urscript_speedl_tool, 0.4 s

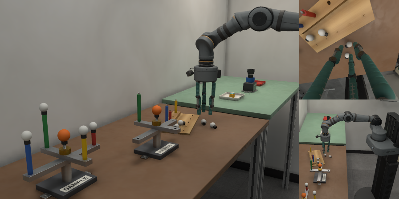R 240 388 1376, 0 100 -1, 6 1 100, 40. Base. Camera 1253, 0 24 97, 100 0 0

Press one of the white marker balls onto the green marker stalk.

speedl(in_tool([-0.002, 0.000, 0.011, 0.00, 0.00, 0.03]), a=5)
rq_move(174)
set_base([0.000, 0.000, 0.000])
